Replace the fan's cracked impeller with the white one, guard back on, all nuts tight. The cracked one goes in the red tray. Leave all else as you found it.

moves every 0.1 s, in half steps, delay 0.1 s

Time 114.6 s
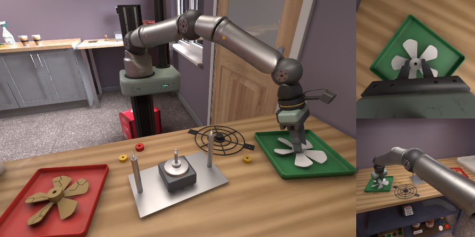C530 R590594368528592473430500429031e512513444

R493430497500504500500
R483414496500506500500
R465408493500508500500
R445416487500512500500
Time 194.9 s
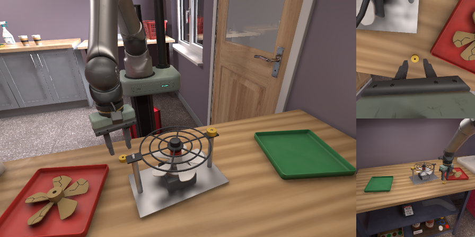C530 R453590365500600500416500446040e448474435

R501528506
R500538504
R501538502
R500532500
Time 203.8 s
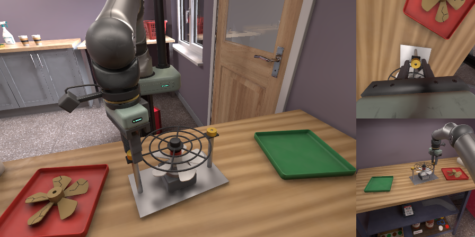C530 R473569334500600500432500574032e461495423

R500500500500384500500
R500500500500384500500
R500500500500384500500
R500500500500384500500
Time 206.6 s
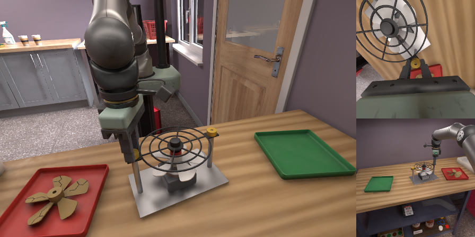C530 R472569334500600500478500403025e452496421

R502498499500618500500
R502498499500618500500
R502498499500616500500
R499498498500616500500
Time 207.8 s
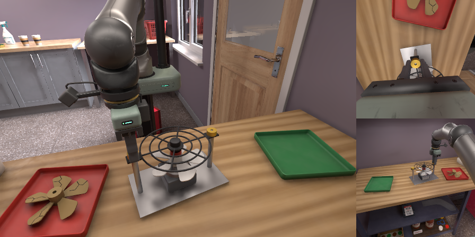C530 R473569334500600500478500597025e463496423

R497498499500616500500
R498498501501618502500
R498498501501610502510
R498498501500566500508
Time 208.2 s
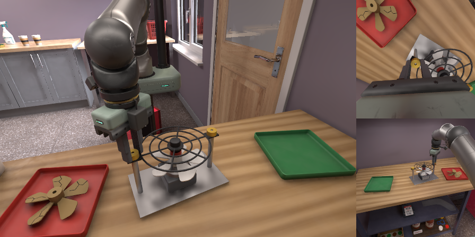C530 R473569334500600500562500578025e466497424

R500498500500522500500
hold
R500502500501492502500
R499500503500450500500
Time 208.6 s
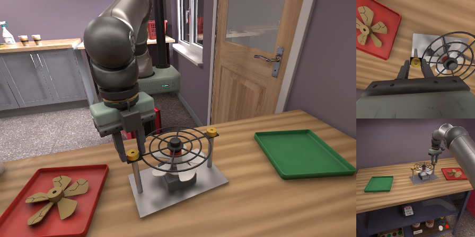C530 R472569334500600500583500556033e467497424

R500500500500406500500
R500500500500386500500
R500502500500384500500
R500500500500384500500
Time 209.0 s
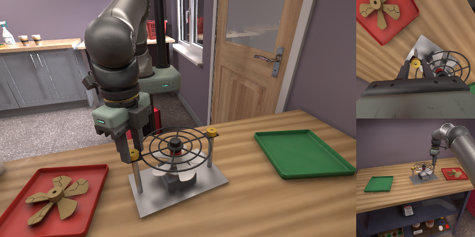C530 R472569334500600500537500593033e465497424

R500500500500382500500
R500500500500382500500
R500500500500384500500
R500500500500384500500
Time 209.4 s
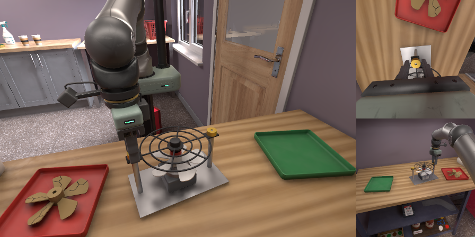C530 R472569334500600500450500587033e462496423

R500500500500382500500
R498500501500382500500
R500500500500384500500
R500500500500384500500
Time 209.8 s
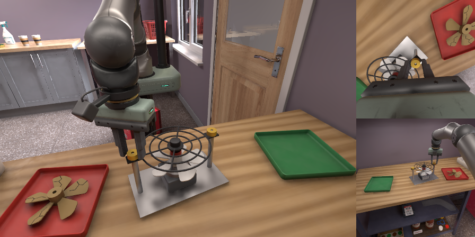C530 R472569334500600500401500515033e458495423

R500500500500382500500
R500500500500382500500
R500500500500384500500
R500500500500384500500
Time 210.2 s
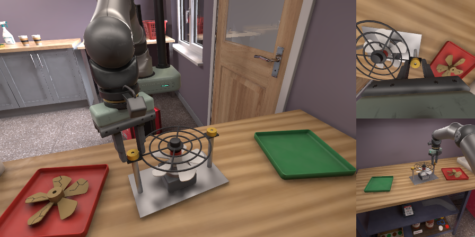C530 R472569334500600500427500432033e455496422

R500500500500384500500
R500500500500384500500
R500500500500382500500
R500500500500382500500
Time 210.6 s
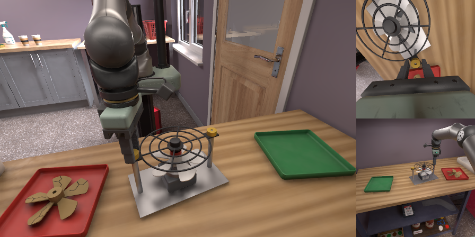C530 R472569334500600500507500400033e451497421

R500500500500392500467
R500500500500434500500
R500500500500476500500
hold
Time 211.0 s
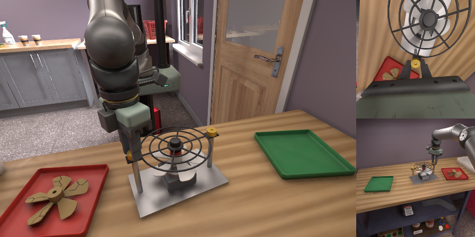C530 R472569334500600501572500430025e449498421

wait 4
R500502500
hold
hold
R500502500500550500500
R500502500500600500500
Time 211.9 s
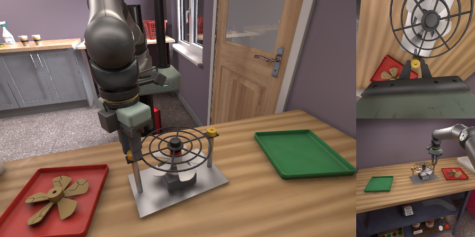C530 R472569334500600501573500432025e449498420

R500502500500616500500
R500502500498616501500
R500502500498618501500
R500502500500618500500
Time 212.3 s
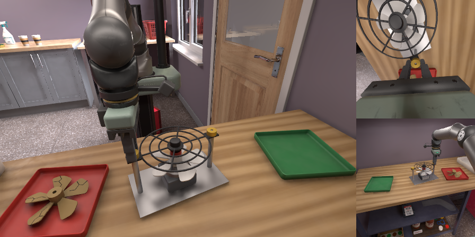C530 R472569334500600500500500400025e452497421

R500502500500616500500
R500502500500616500500e510498501
R502502499500616500500
R500502500500618500500
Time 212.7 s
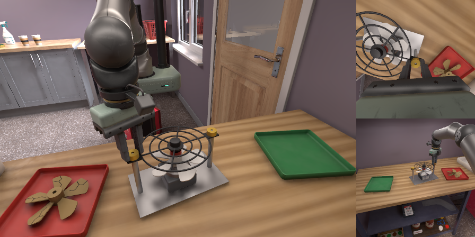C530 R472569334500600500422500438025e455496422

R500502500500618500500
R499502498500616500500
R499502498500616500500
R499502498500618500500
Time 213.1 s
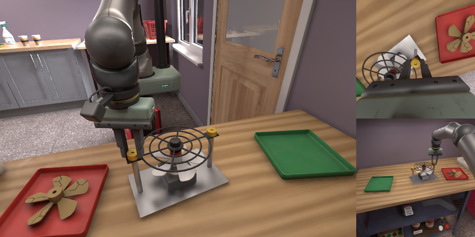C530 R472569335500600500402500522025e458495423

R499502498500618500500
R499502498500616500500
R499502498500616500500
R499502498500618500500
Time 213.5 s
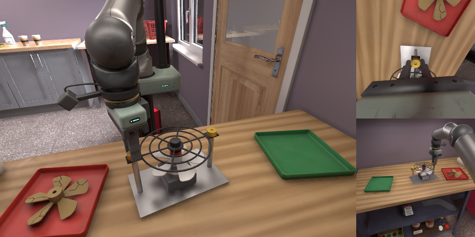C530 R473569334500600500456500590025e462496423

R497502499500618500500
R498502501500618500500
R498502501501616502500
R498502501503608501510
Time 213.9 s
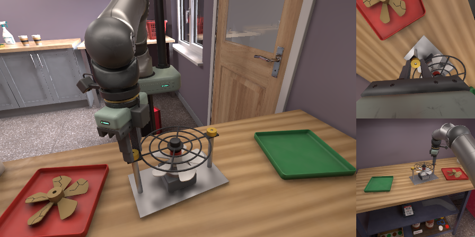C530 R473569334500600500543500590025e466496424

R498502501502568499508
R500500500500514500500
R502500499498454501500
R502500499500406500500
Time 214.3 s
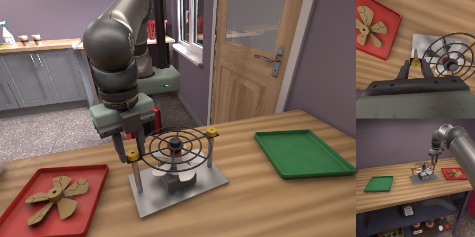C530 R472569334500600500578500563033e467497424

R500500500500386500500
R498500501500382500500
R501500502500384500500
R500500500500384500500
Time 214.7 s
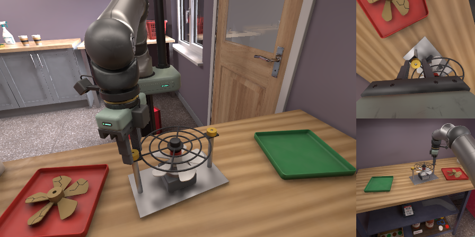C530 R472569334500600500515500599033e465497423

R500500500500382500500
R500500500500382500500
R500500500500382500500
R500500500500384500500
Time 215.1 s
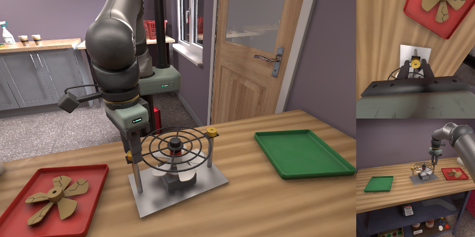C530 R472569334500600500432500573033e461496423

R499500498500384500500
R500500500500382500500
R500500500500384500500
R500500500500384500500
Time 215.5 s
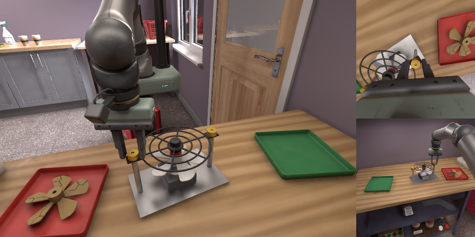C530 R472570334500600500400500492033e457496422

R500500500500384500500
R500500500500382500500
R500500500500382500500
R500500500500384500500
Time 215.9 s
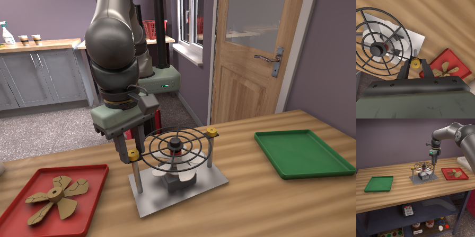C530 R472569334500600500444500417033e454496422

R500500500500384500500
R498500501500384500500
R500500500500384500500
R500500500500382500500
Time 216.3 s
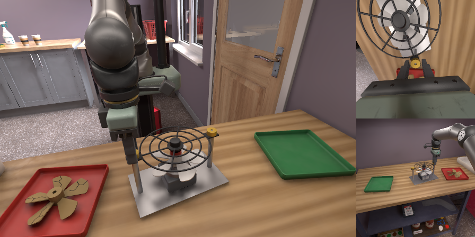C530 R472569334500600500529500404033e450497421

R500500500500382500500
R500500500500392500467
R500500500500432500500
hold
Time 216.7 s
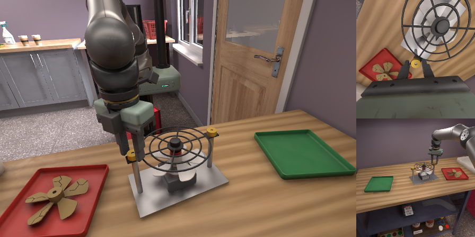C530 R472569334500600500592500461033e448498420

hold
hold
hold
R500502500500546500500
R500502500500590500500
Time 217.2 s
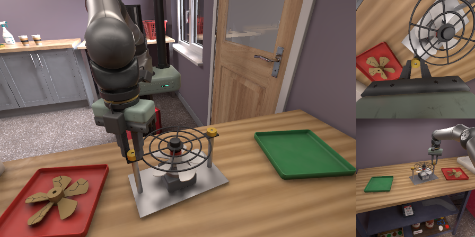C530 R472569334500600500595500470023e447499420

R500502500500604500500e506496501
R500502500500606500500
R500502500500606500500
R500502500500606500500
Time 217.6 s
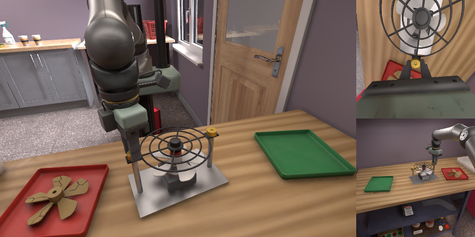C530 R472569334500600500550500413023e449497421

R500502500500606500500
R500502500500608500500
R500502500501608502500
R500502500501606502500
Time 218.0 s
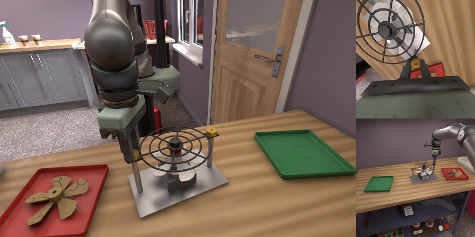C530 R472569334501600500471500404023e452496422

R500502500500606500500
R500502500500606500500
R500502500500606500500
R500502500500606500500
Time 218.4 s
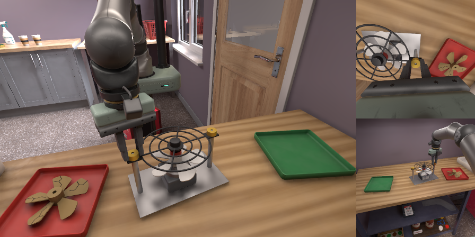C530 R472569334500600500410500456023e456496422

R500502500500608500500
R500502500500608500500
R500502500500606500500
R499502498500602500500
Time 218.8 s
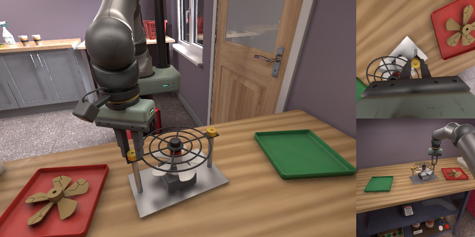C530 R472569334500600500411500545023e460495423

R499502498500582500500
R499502498500562500500
R500502500500550500500
R500502500500548500500
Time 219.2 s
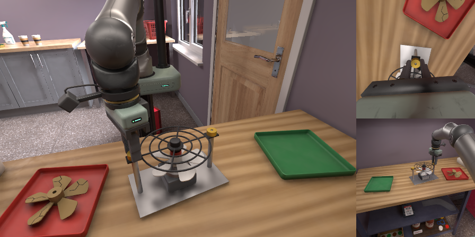C530 R472569334500600500446500584023e462496423

R500502500500550500500
R499502498500550500500
R500502500500548500500
R500502500500548500500
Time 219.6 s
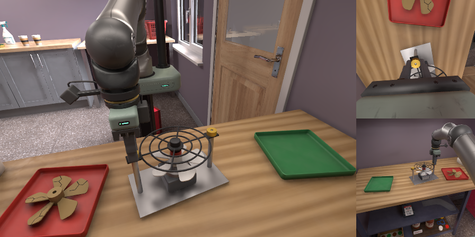C530 R472569334500600500481500598023e463496423

R500502500500550500500
R500502500500548500500
R500502500500536500500
R500502500500524500500
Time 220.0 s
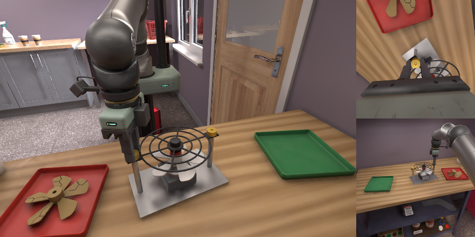C530 R472569334500600500517500598023e465496424

R500500500500492500500
hold
hold
hold
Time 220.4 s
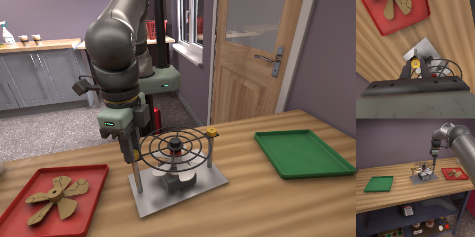C530 R472569334500600500520500598023e465496424

hold
R500500500500506500500
R500500500500514500500
R500500500500520500500
R500500500500522500500
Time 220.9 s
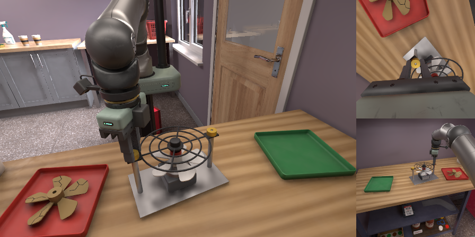C530 R472569334500600500525500597023e465496424

R500500500500516500500
hold
hold
R500500500500504500517
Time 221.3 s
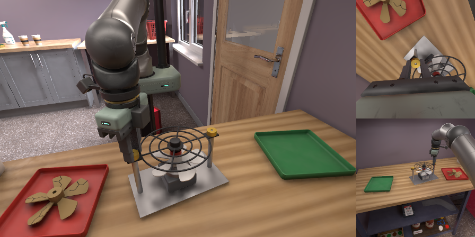C530 R473569334500600500532500595023e466496424

hold
hold
hold
R500498500
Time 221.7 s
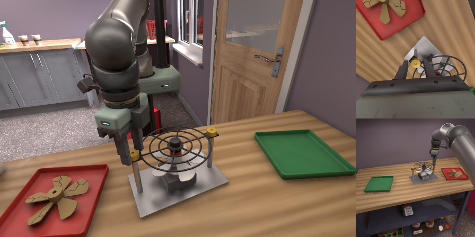C530 R472569334500600500533500594040e466496424

R500482500
R499464503
R498444515
R496432531500500500519
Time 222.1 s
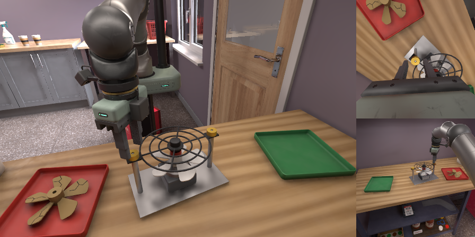C530 R472564335500600500534500594040e465495424

R491436557
R486450577502500499530
R486462584
R485474579501502502504
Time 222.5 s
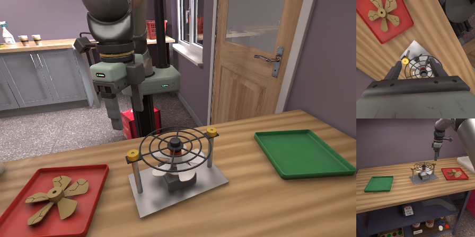C530 R470551348501600500534500594076e466477435

R489482566
R492486552
R495492534
R496494521
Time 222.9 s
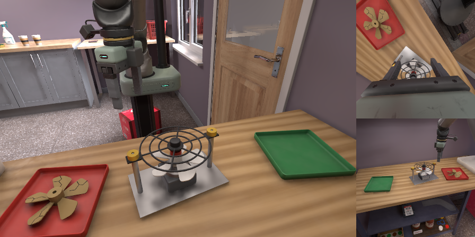C530 R468547362500600500534500594080e465464448

R498498508
R499500503
hold
hold
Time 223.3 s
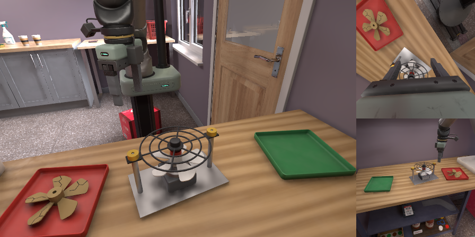C530 R467547364500600500534500594080e465462450

hold
hold
hold
hold
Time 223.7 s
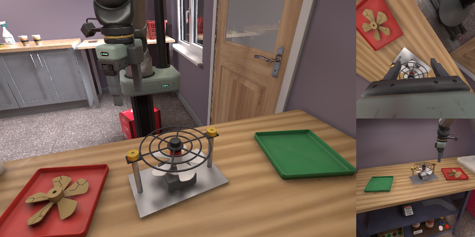C530 R467547364500600500535500594080e465462450

hold
hold
hold
hold
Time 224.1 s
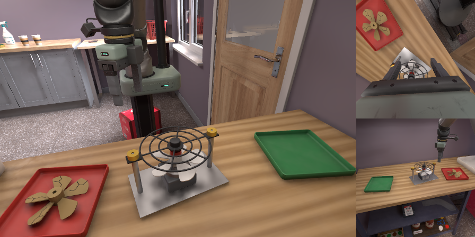C530 R467547364500600500535500594080e465462450

done
